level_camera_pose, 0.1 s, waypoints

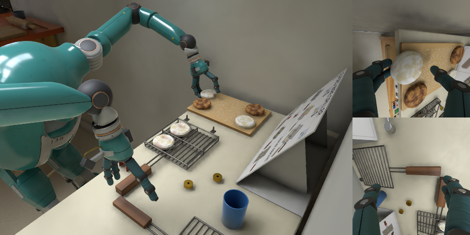R -107 494 445, 24 96 -13, -75 27 61, 126, tips 0 -75 146, 12 74 147, -12 74 147. L 147 577 1067, 41 85 -33, 66 -53 -53, 80, tips 0 49 146, 12 -48 147, -12 -48 147. Base. Camera 608, 0 56 83, 100 0 0
R473623361524596487425527561126t500500500i500500500m500500500 L537644517541585467566447447080t500500500i500500500m500500500 B500500500

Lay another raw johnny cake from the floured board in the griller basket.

R473624361 L538643516546581463563441450081t500501500
